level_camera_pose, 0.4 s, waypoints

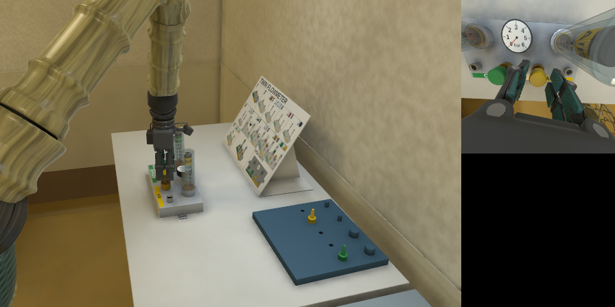R -179 642 1144, 0 100 0, 5 0 -100, 42. Base. Camera 743, 1 45 89, 100 -3 0
R455660536500600500505500400042 B500500500

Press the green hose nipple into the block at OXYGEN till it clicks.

R455658536500600500505500400042
